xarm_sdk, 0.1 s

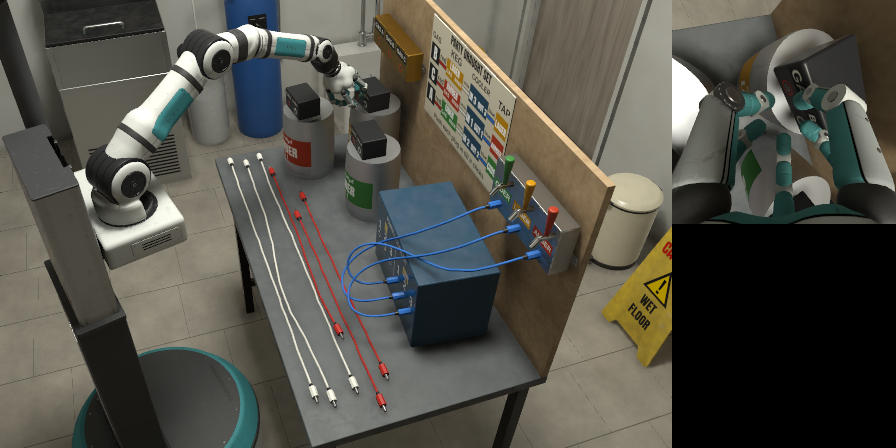R 854 204 278, 55 7 -83, 15 -99 1, 40, tips 0 -29 147, 27 -9 146, 15 23 146, -17 23 147, -28 -9 146. Base. Camera -191 -1344 1452, 39 62 -68, 85 -53 0
arm.set_servo_cartesian([853.6, 204.3, 278.3, 179.3, -33.5, 8.8])
arm.set_gripper_position(217)
arm.move_thumb(0.0, -28.9, 146.6)
arm.move_index(27.4, -8.8, 146.4)
arm.move_middle(14.8, 22.6, 146.2)
arm.move_ring(-17.0, 23.0, 146.6)
arm.move_little(-27.8, -9.1, 146.4)
base.move(0.0, 0.0, 0.0)

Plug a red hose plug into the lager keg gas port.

arm.set_servo_cartesian([859.1, 194.5, 278.6, 179.7, -33.1, 12.7])
arm.set_gripper_position(278)
arm.move_thumb(0.0, -29.6, 147.1)
arm.move_index(37.0, -8.0, 148.9)
arm.move_middle(32.9, 29.8, 149.2)
arm.move_ring(-17.0, 22.8, 146.2)
arm.move_little(-27.8, -9.0, 146.7)
